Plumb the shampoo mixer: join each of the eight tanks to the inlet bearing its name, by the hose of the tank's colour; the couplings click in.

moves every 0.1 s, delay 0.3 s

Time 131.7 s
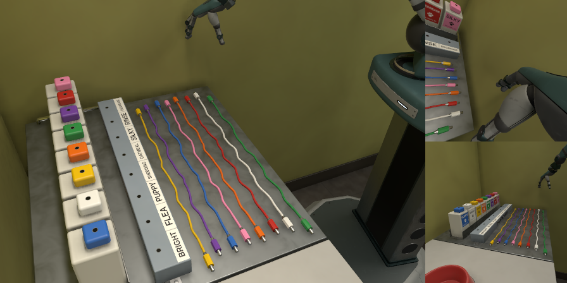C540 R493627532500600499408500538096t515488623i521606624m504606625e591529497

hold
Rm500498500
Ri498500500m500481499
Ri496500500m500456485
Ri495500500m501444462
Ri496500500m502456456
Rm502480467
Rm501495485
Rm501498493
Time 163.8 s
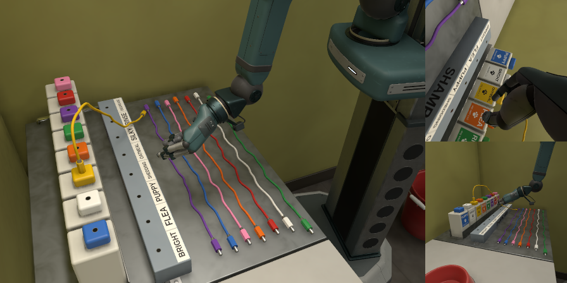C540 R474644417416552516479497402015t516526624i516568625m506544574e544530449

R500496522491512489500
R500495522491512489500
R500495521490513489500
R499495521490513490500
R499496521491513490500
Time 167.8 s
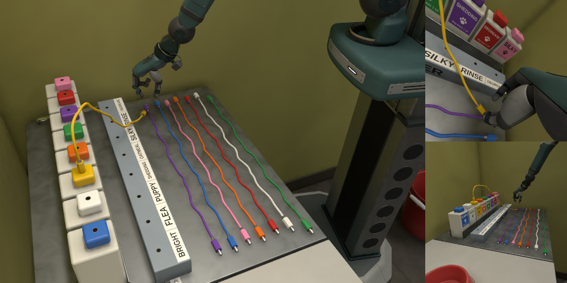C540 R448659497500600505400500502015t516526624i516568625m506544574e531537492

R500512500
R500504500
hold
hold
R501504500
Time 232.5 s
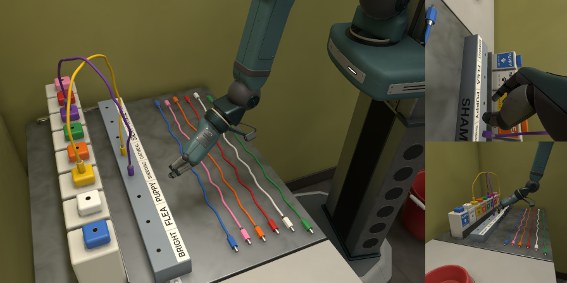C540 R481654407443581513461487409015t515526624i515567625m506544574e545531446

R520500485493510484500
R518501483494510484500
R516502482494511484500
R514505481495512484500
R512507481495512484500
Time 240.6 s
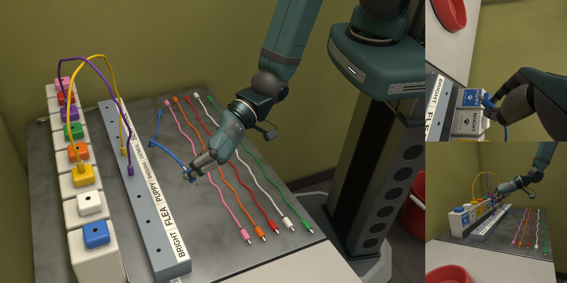C540 R489629381425565492487474404003t518533624i516558625m507545563e559521441

R467493479509496516500
R462497472508496515500
R459500467506497513500t499513495i502487495
R458502466505498510500t499516494i502485494
R460504466505498509500t499518493i503482493
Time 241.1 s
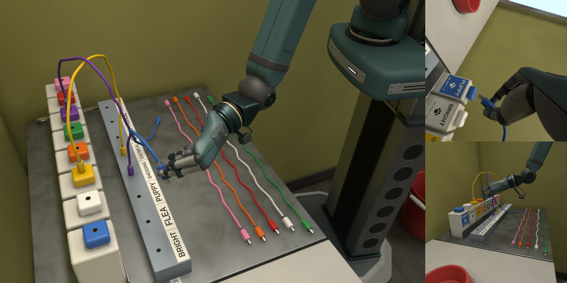C540 R476623375410542493502487401003t518534624i516558625m507545563e556524439

R463506468505498509500t499520492i503480492
R469509471504498508500t500522491i504478490
R475511477503499506500t500523490i505476489
R486513485
R494513493500500501500
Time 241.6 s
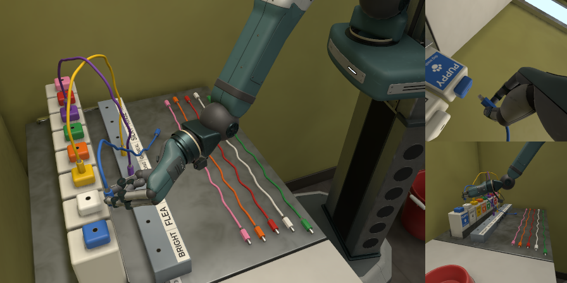C540 R455624358404526492507497400002t517535624i516558625m507545563e548542433

R499509497t499520492i504479491
Rt498512496i502486495m500500499
R501500499500500500500t498509497i502489496
hold
hold
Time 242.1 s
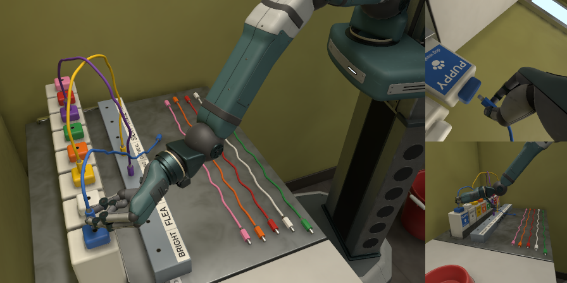C540 R449629353403522492508499400002t517535623i516558625m507545563e545554430

hold
hold
hold
hold
hold
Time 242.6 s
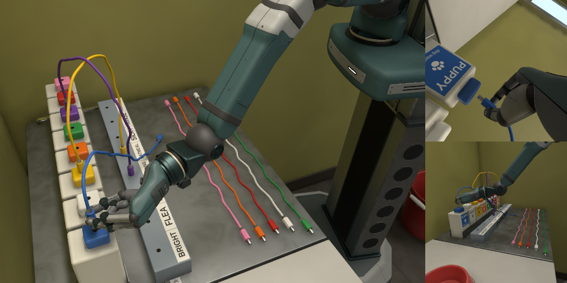C540 R449629353403522492508499400003t517534624i516558625m507545562e545554429

R500502501501500501500
R500504501502500501500
R500504501
R500504500501500500500
R500504500
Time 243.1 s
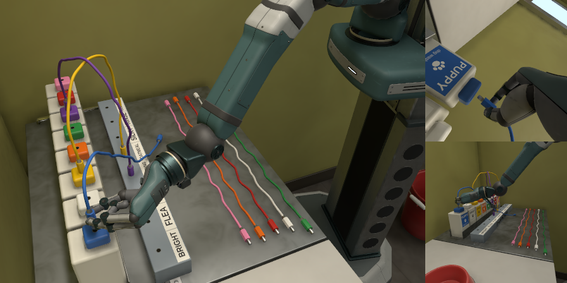C540 R449630353403521492508500400003t517534624i516558625m507545562e545554429

R500505500
hold
hold
Rt499513496i502487495m500500501
Rt499515495i503484494
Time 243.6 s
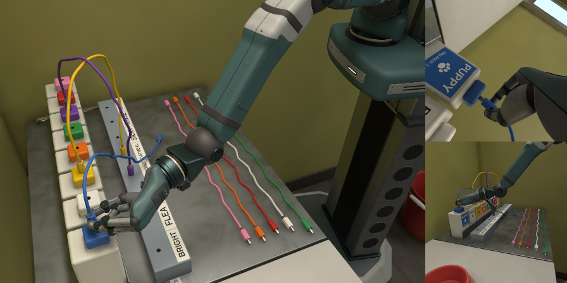C540 R449632353403521492508501400003t516534624i516558625m507545562e545556429

R500501500501500500500t500519493i504480492
R501501499505499502500t501521492i504478491
R501501499508498504500t501523491i504476489
R501503500507498503500
R500505500
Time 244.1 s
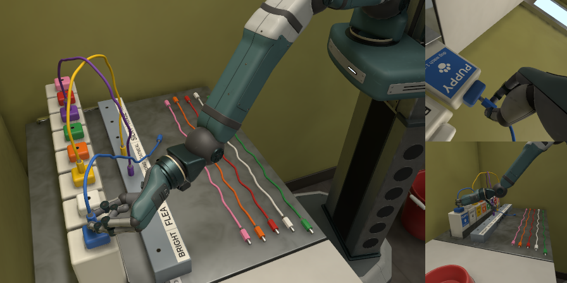C540 R449632352403521492509502400002t516535623i518559625m507545563e545556429

R500506500t501520492i504478490
R500508500t502522491i505475489
R499509501
R499510502
R499511502
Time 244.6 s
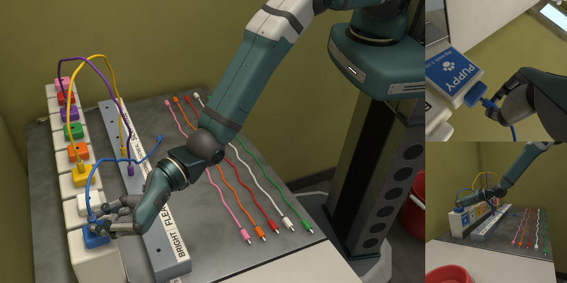C540 R450632352402517491510509401002t514535623i517559625m507545563e545557429

R499510501
R500509501t507522492
R500506501
R500501501t510522492
R499497501
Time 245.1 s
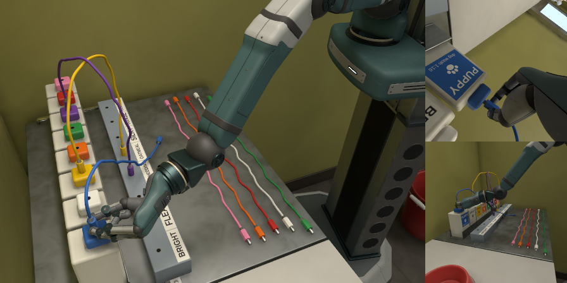C540 R450634352402517491510509401001t510536623i516559625m507545563e544559428

R499496501
hold
Rt506517494i503483493m500500499
Rt505510497i502490497
hold
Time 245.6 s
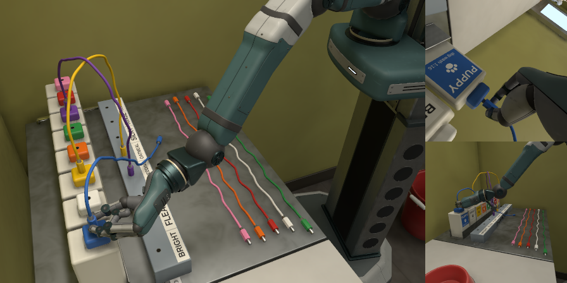C540 R450634352402518491510510401002t514534624i516558625m507545563e545557429

hold
hold
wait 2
Rt501506498i500495498
Rt500501500i500501500
Rt500498500i500502500
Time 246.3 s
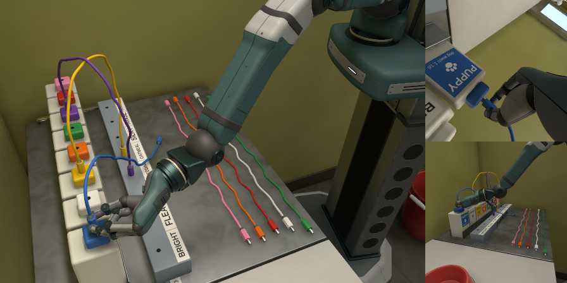C540 R450633352402518491510510401004t515533624i516559625m507545562e545557429

Rt500496500i500504500
Ri500504500
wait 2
Ri499502500m500499505
R499497500499501497500i499501500m500498507
R498493500498502491500m500498508
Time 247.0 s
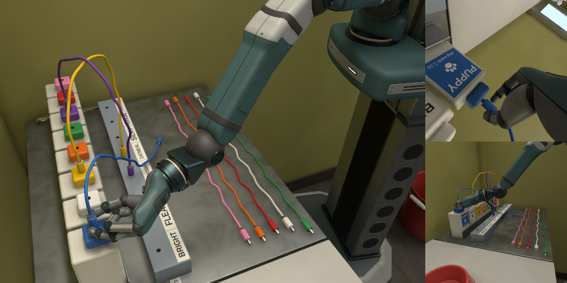C540 R450633352402518491510510401011t515529624i516564626m507545562e545557429

R498489501497503487500m500500503
R498488501497504485500m500499504
R497488500496504485500m499500502
R497489500496505485500
R498491500497504489500m500500502
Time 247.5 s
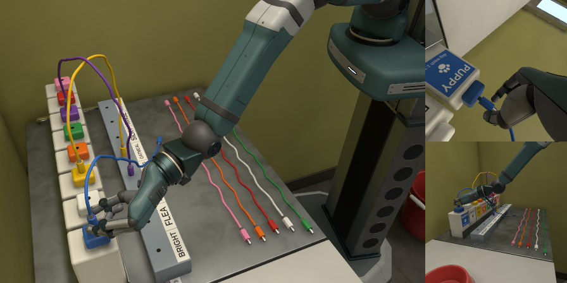C540 R449631352405530494508505400010t515529624i515565626m507543569e545554429

R499496500499502494500m500500502
R500499500
Rm500501501
Rm500501501
Rt500504501i500494500
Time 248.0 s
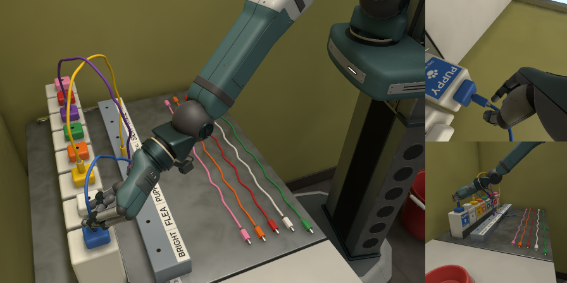C540 R448628352412547498503500400010t515529624i515565626m506542573e546549431

R499500501t500504500
R498500501t500504500i500494500
Rt500505500i501494500
R500500501i501494500
Rt500504500i501494500
Rt500505500i501494499
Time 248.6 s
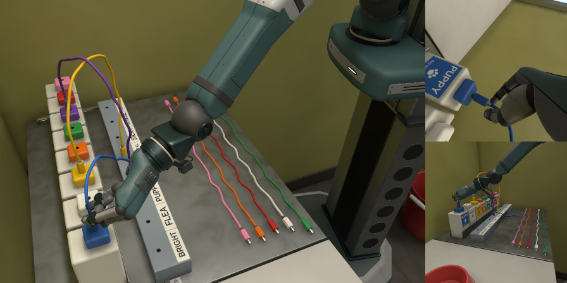C540 R448627353412547498503500400004t515532624i516559626m506543574e546549431

Rt500505500i501493499
R500500500t500505500i500498499
R501501499t500507499
R501503499t500507499i500497499
R501504499t501514496i502487496m500500499
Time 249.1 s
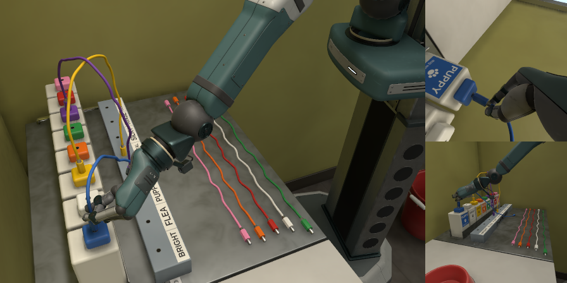C540 R448628353412547498503500400000t515537625i516554626m506543574e546549431

R500505499t503523491i504477491m500500497
Rt504530486i506470485
Ri506471486m500500497
Rt504529487m500500497
Rm500500497
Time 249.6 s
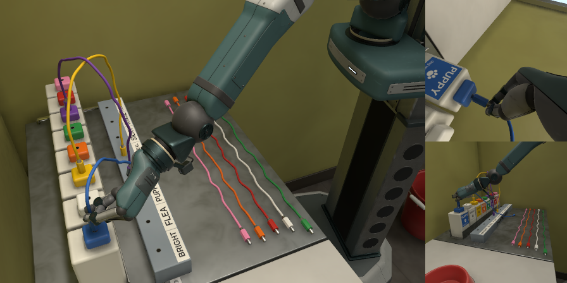C540 R448628352411546497503500400000t514538625i516553626m506543572e546550431

Rm500500497
R500505501m500500497
R500507500m500500497
R500508500m500500497
R500510500m500500497
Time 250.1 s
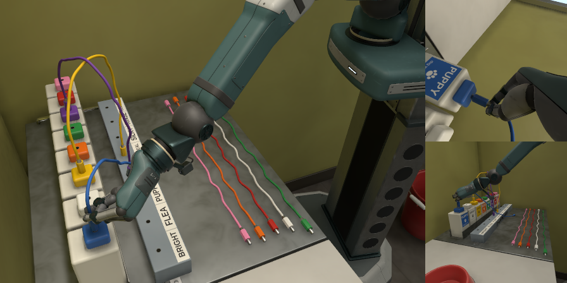C540 R448628352411546497503500400000t514539625i516552626m506544568e546550431

R500513501m500501498
R500516501m500501498
R501519501
R501522501m500501499
R501524501
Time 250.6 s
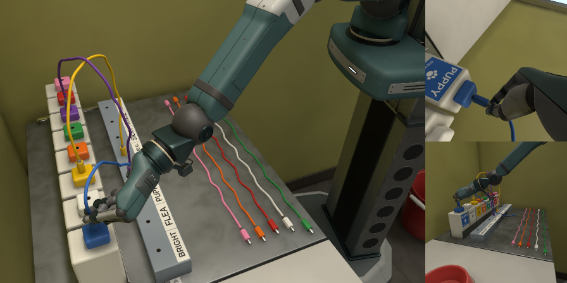C540 R448628352411546497503499400000t514539625i516552626m506544564e545551430

R500524501
R501525502
hold
R501517501
R501504501
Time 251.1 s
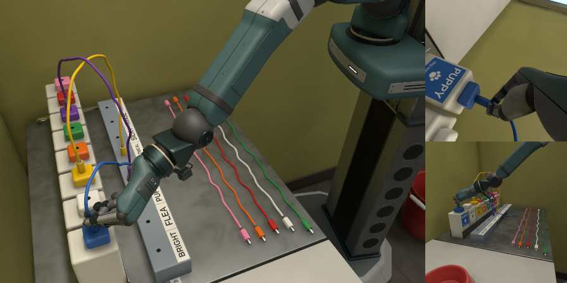C540 R448630352411545497503498400000t513539625i516553626m506545562e545553430

R501499501
R501499501
hold
hold
hold
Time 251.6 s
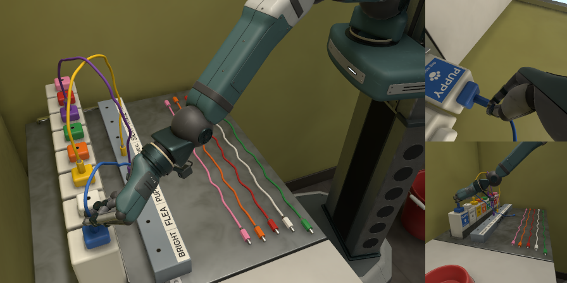C540 R448630352412547497503500400000t513540625i516553626m506545562e545551430

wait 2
Rt504521491i504478490m500499502
Rt503504497i501496497m500498507
Rt502490500i499513500m500499507
Rt502486500i499514499m500498508
Rt502484501i499516499m500500505
Rt500492500i499508499m500500505
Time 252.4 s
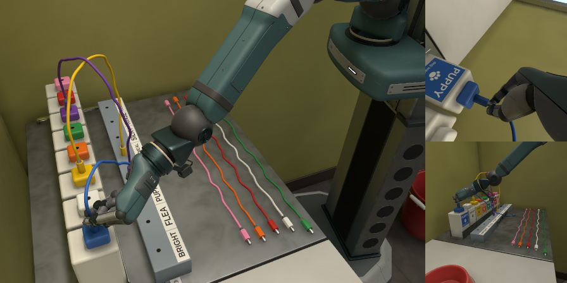C540 R448630352412547498503500400000t513540624i517554626m506544566e545551430

Rt500498500i499502500m500500502
R501500501m500500501
R506498501
R514496502500499500500
R522498508
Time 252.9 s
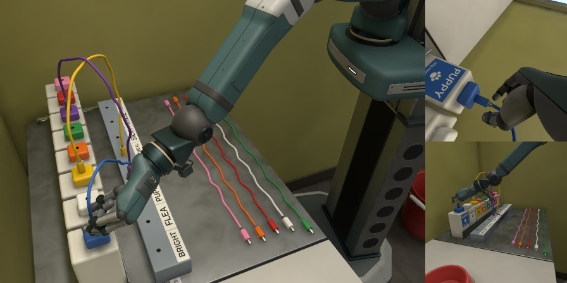C540 R448630352412547498503500400015t515526624i515569625m507543574e545551430

R529503516500499500500
R533510526
R536515533
R536518538
R536520540500501500500
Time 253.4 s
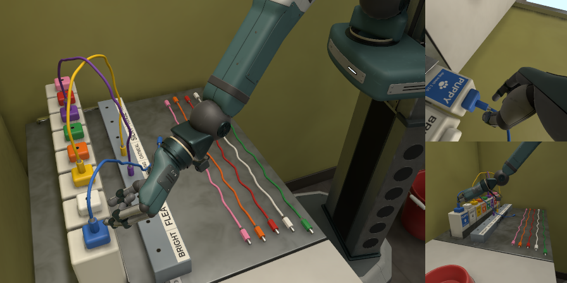C540 R458630356412547496505500400014t515526624i515568625m507543574e548543431

R534521541
R533521542500502499500
R531518544499503497500
R528516546498505495500
R521512547496508492500
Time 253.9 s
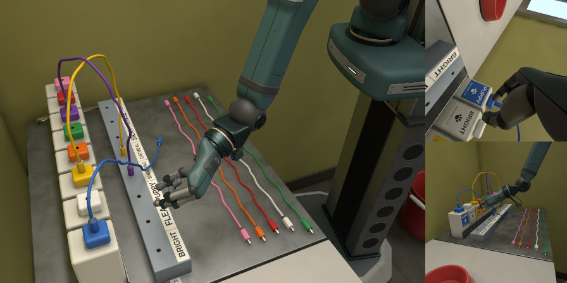C540 R477639376412547497504500400014t515526624i515568625m507543574e551534435

R514508546495510490500
R506503543494512488500
R500498538493513487500
R496496534492514487500
R494495532492514488500
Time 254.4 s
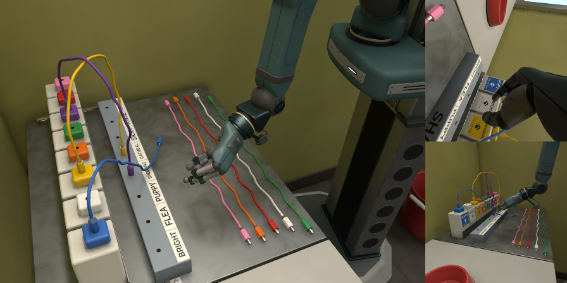C540 R489646399418558504491494401014t515526624i515568625m507543574e551530440

R494496531493514488500
R495496531493514488500
R495495531493514489500
R495495531492515490500
R495496531492515490500
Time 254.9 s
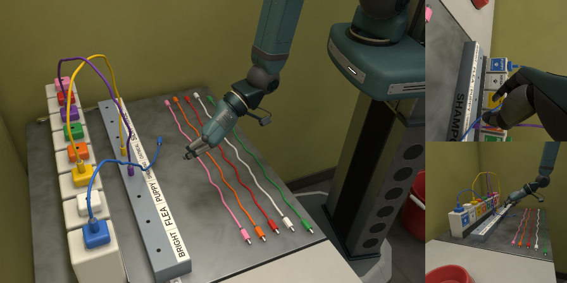C540 R488645415435575513465486407014t515526624i515568625m507543574e550523449

R495496530492515490500
R495496530493515490500
R495496531493515491500
R495497531492516491500
R495497530492516491500
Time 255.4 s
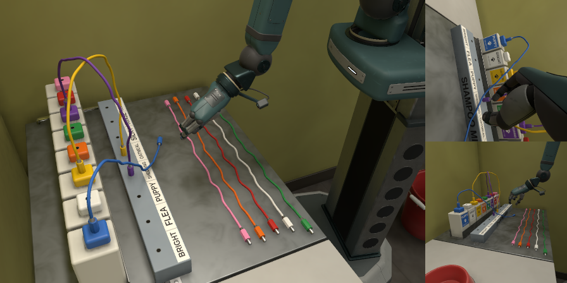C540 R486643431454588516440483422014t515526624i515568625m507543574e551517458

R495496530492516492500
R495496530493516492500
R495496530493516492500
R496497530492516493500
R496497530492517493500
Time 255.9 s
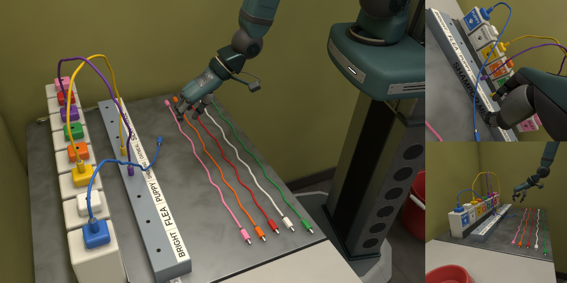C540 R484642445473595513418484445014t515526624i515568625m507543574e551514467

R496497530492517493500
R496497528493515494500
R497498526494514495500
R497498521495511496500
R498498516496509497500
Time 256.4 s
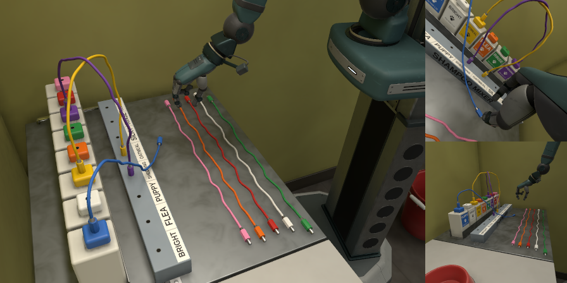C540 R483640459488599505404490473014t515526624i515568625m507543574e552511474

R498498510498505498500
hold
hold
hold
hold
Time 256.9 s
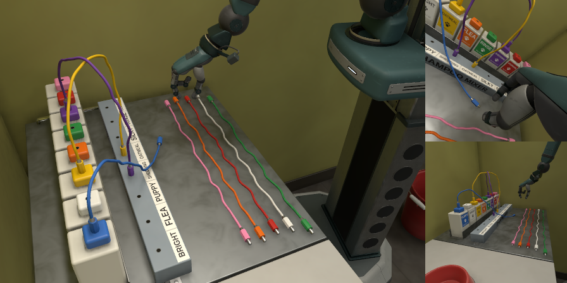C540 R482639467495600499401495489014t515526624i515568625m507543574e553510479

hold
R501501501
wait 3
R495505500499501500500
R489511499
R483518499499502499500
R478522498499502498500
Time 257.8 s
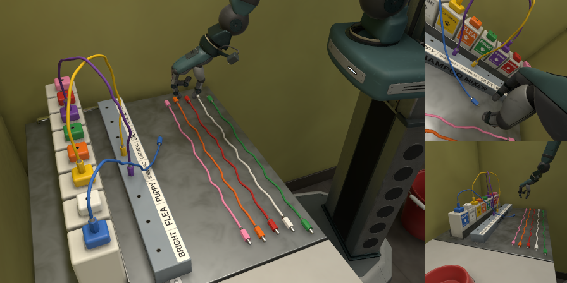C540 R482640467495600500401495488014t515526624i515568625m507543574e553510479

R473528498498503498500
R469534498498503498500
R469538499498504498500
R471539499498503498500
R477537499498503499500
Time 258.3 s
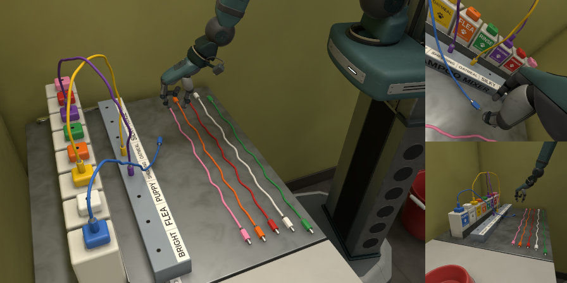C540 R473649466497600498400497492014t515526624i515568625m507543574e543519478

R484535499
R492529499
R497522500
R500512500
hold
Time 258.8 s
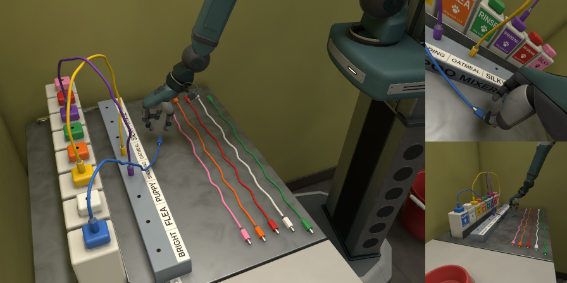C540 R460668465500600494400500497014t515526624i515568625m507543574e530538477

hold
hold
R500503500
R500508500
R500511500
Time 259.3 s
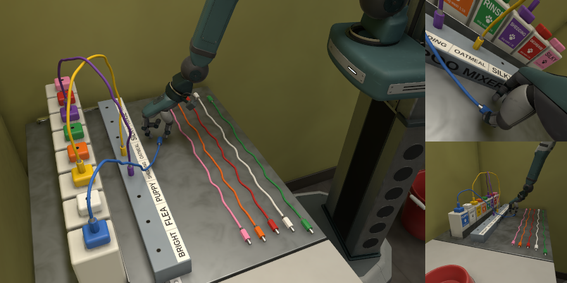C540 R460674465500600494400500497014t515526624i515568625m507543574e528543477

R500512500
R500511500
R500508500
hold
Rt500504499i501497499
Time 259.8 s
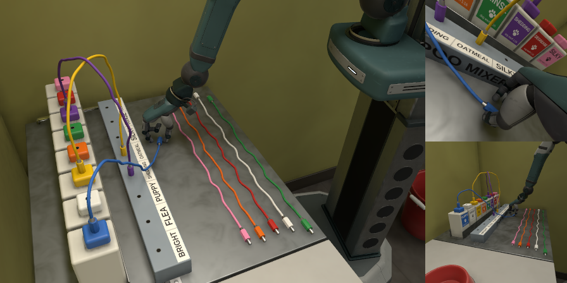C540 R460679465500600494400500497014t515526624i515568625m507543574e526547477

Rt501510498i502491498m500500498
Rt501516496i502486496m500500497
R500504501i501489497m500500497
Rt500503499i500499500m500500497
R500503501501499500500t500502500m500500497
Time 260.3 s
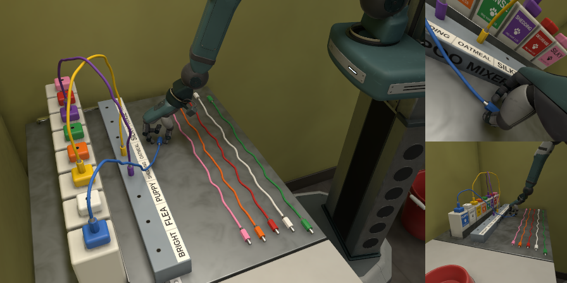C540 R460679465500600494400500497009t515529623i516563624m507543573e526548477

R499501500504494499500t500502500i500498500m500500497
R499499498508488499500m500500497
R500499498511484500500t499503500i500496500m500500497
R501500498511484501500t499505499m500500497
R501500498511484502500m500500497
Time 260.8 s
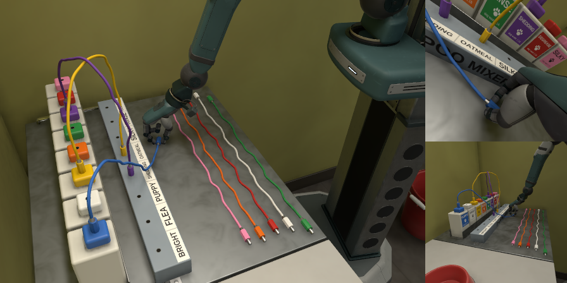C540 R459679465501600498400501492003t516533623i516560623m507543568e526548476

R501501498511484503500t500506499i501494499m500501498
R502501498511484504500i501494498m500501498
R502501498511484505500
R502502498511484505500t500507498i501493498m500501499
R502502498511485506500
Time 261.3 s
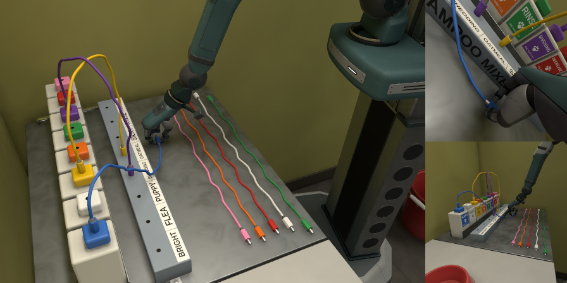C540 R459679465495598517407501464003t515534623i516560625m507544564e526547475

R502502498509487506500
R502502499508489505500
hold
hold
R501501500500500500500
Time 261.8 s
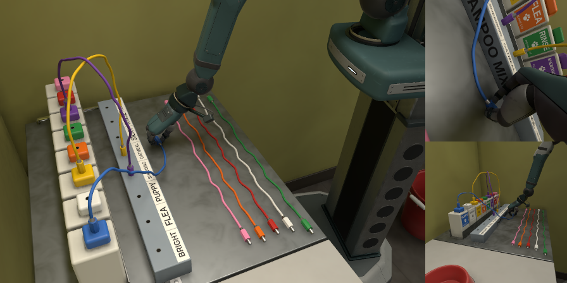C540 R460679465479593531419501442003t515534624i516559624m507545563e526548473

hold
hold
R500494500t501509498i502491497
R500487500t501517494i503483493m500500501
R501476498498502500500t502522491i504478490
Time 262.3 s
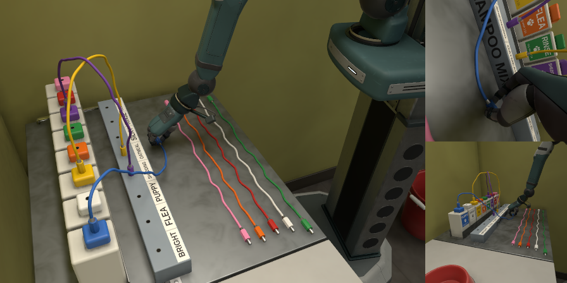C540 R460679465476591533421501439003t515534623i516559625m507545563e526548473

R503471495496504501500t502522491i504478490
R505472490492507502500i504478490
R507479486488509503500m500500499
R508486484486511504500
R509490483484511504500
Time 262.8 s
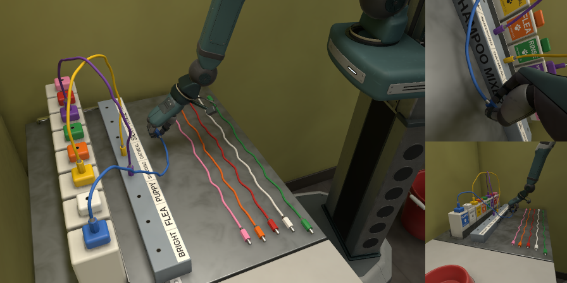C540 R461670463476592530419498442002t515535623i516559624m507545564e529541473

R509492483484511504500
R510494482483510504500
R510494482483510504500
R510494482483510503500
R509494482482509503500
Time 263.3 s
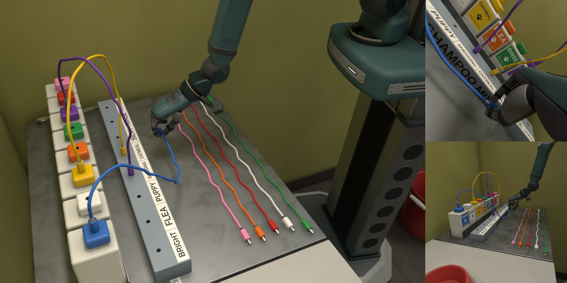C540 R465663454474596510410480461001t514536623i517559624m507545563e533535470

R510495482482509503500
R510495483482508503500t506521492
R510495483482507502500
R510495483481507502500
R510495483481507502500
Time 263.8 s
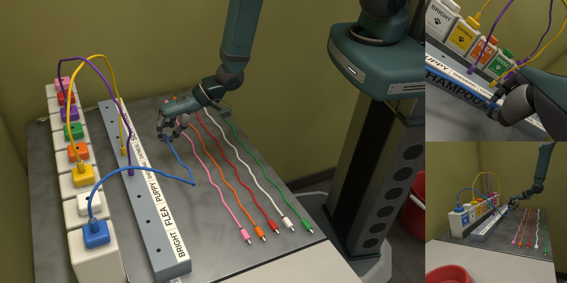C540 R470660444468594485407466485001t513536623i517559624m507545563e534535466

R510495482481506501500
R510495482481505501500
R509495482481505501500
R509496483480504500500
R509496483480504500500
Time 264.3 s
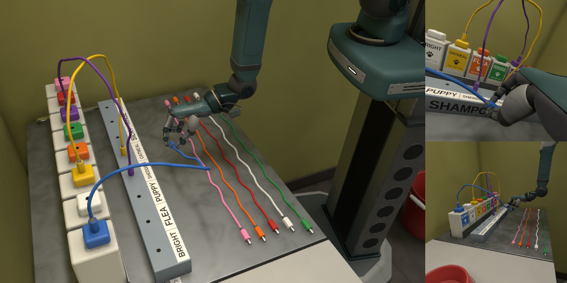C540 R475657435463583459408463508001t514535623i518559624m507545563e533538462

R510496483480503500500
R509496482480503500500
R506497482480502499500
R500498481480502499500t506522491
R493498480480502499500
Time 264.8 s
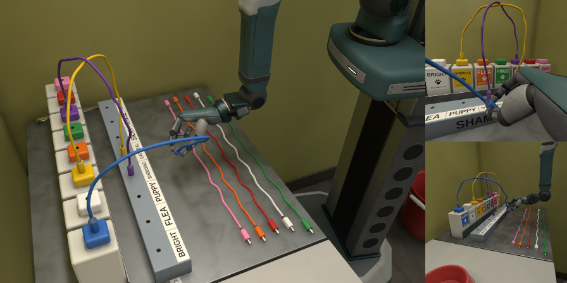C540 R479654425459565436409469527001t514535623i517559624m507545563e533542456

R483500477480502499500
R473502476481502498500
R463505476482502498500
R459506477483502498500
R462509480486502499500
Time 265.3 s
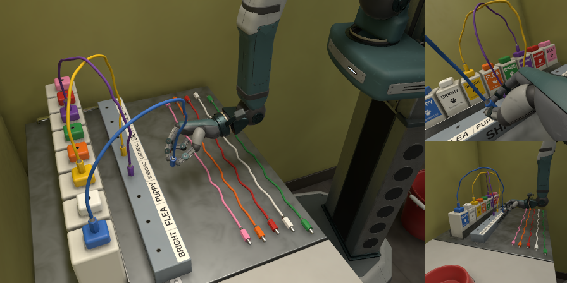C540 R476652414458540419409483539002t516535623i517559624m507545563e532550451

R469511485490501499500
R481514492494501499500
R490514498
R497509501499500500500
R499503501
